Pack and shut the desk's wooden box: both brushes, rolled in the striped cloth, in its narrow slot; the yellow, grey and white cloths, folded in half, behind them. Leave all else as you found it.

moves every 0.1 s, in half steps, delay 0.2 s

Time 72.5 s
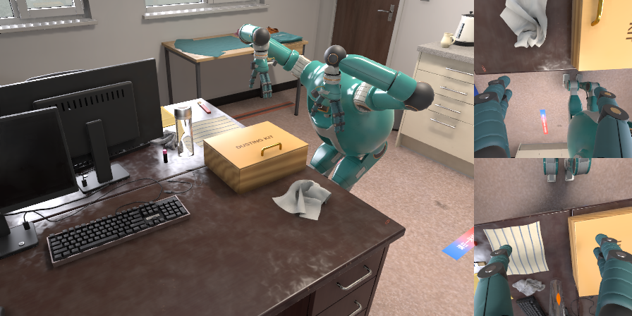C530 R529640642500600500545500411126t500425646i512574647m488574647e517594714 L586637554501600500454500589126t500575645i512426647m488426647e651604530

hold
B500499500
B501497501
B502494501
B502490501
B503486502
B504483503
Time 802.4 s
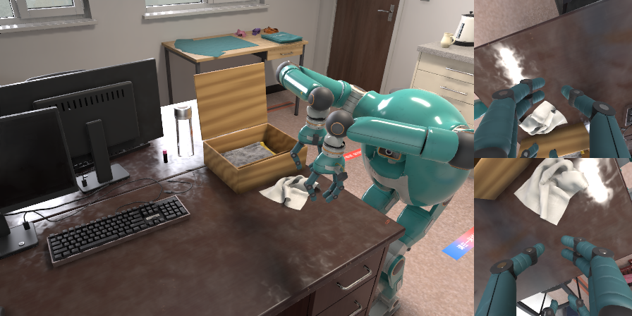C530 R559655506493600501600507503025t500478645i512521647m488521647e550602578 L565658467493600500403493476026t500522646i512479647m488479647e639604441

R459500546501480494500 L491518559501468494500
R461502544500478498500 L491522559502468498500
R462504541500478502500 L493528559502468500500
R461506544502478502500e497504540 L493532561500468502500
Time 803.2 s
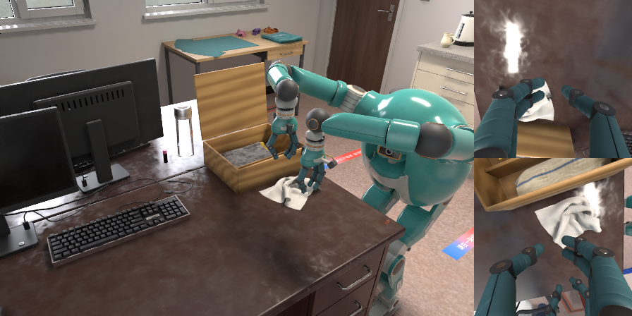C530 R541656526500600500594500534027t500477645i512521647m488521647e545607599 L562669494500600500426500433026t500522646i512479647m488479647e625605455

R467508534500480500500 L490542556500472502500e473514535
R471508527500484500500 L492538547500476502500
R480504519500488500500 L493530534500482500500
R487504513500492500500 L495520524500488500500
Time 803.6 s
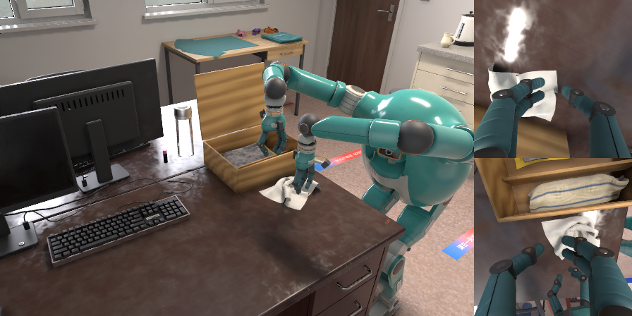C530 R533658534500600500587500550027t500477645i512521647m488521647e544610607 L559679507500600500444500417026t500522646i512479647m488479647e618608463

R494502508500496502500 L499510513500494500500
hold
hold
hold
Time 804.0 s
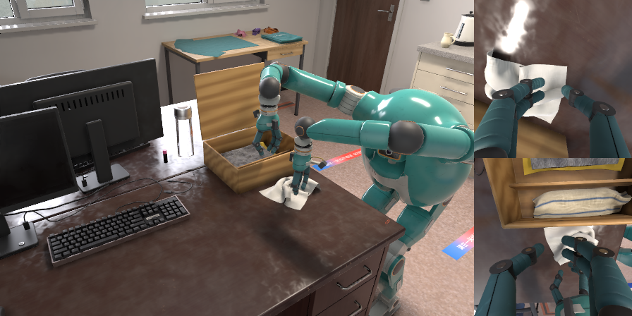C530 R530659538500600500583500555027t500477645i512521647m488521647e544611609 L558684512500600500452500412026t500522646i512479647m488479647e615610467

L500504498
L501512496
L503520493
L503526493
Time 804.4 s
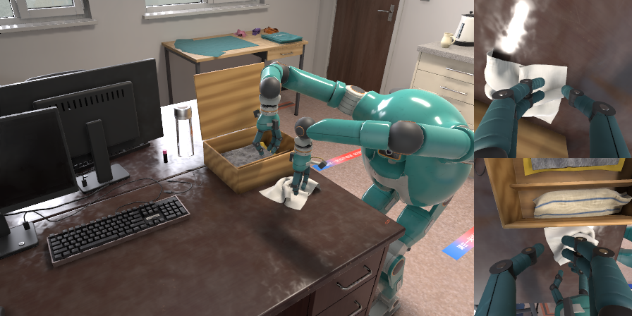C530 R530659538500600500583500555027t500477645i512521647m488521647e544611609 L558684512500600500452500412026t500522646i512479647m488479647e615610467

L503530495
L501532496
L500530498
L500528500
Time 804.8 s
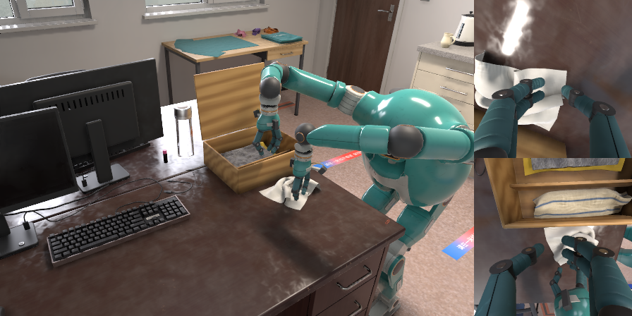C530 R530659538500600500583500555027t500477645i512521647m488521647e545611609 L559690511500600500452500412026t500522646i512479647m488479647e615613466

L500522500
L500516500
L500508500
hold
